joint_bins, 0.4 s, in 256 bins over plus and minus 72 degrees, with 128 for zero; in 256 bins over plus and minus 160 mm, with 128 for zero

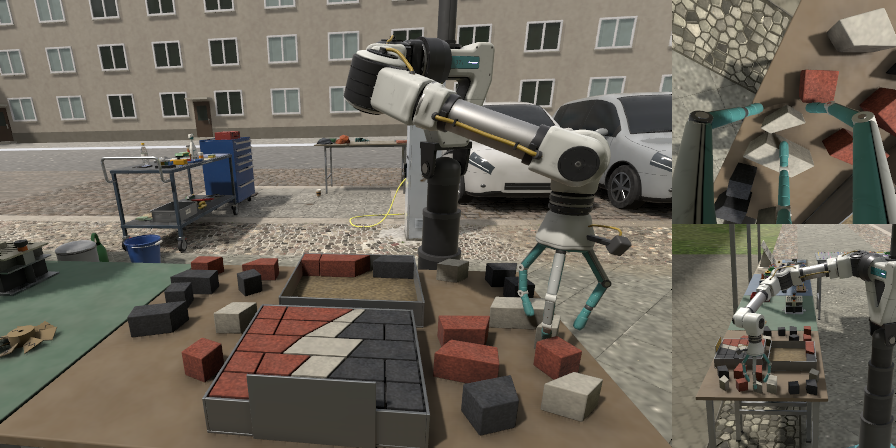R joints 78 33 -102 72 -94 69 -25, 584 -140 46, 0 0 -100, -41 -91 0, 74, tips 0 -43 200, 38 22 199, -37 21 199. Torso joints 473. Base. Camera 1026 -657 404, -92 26 -28, 28 96 -2

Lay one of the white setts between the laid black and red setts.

128 128 128 128 128 128 128 88 128 133 128 124 126 128 132 126 128 128 128 128 128
